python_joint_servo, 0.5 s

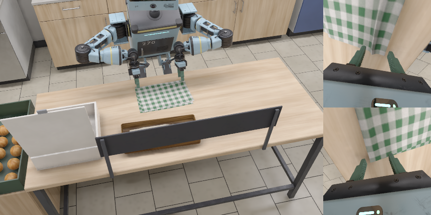R joints 122 52 -100 140 67 -83 -2, 403 -192 41, 29 0 -96, 96 3 29, 60. L joints 120 35 -97 134 68 -88 13, 404 111 42, 30 0 -95, -95 -4 -30, 60. Torso joints 362. Base. Camera 1953 -320 1386, -69 13 -71, 22 98 -3
right.servo_j([2.136, 0.908, -1.742, 2.439, 1.176, -1.454, -0.037])
right.gripper.move(0.060)
left.servo_j([2.101, 0.603, -1.694, 2.337, 1.189, -1.540, 0.222])
left.gripper.move(0.060)
torso.move(0.362)
base.move(0.000, 0.000, 0.000)

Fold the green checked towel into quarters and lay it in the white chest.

right.servo_j([2.212, 0.850, -1.702, 2.288, 1.384, -1.451, -0.336])
left.servo_j([2.122, 0.562, -1.606, 2.274, 1.355, -1.578, 0.369])
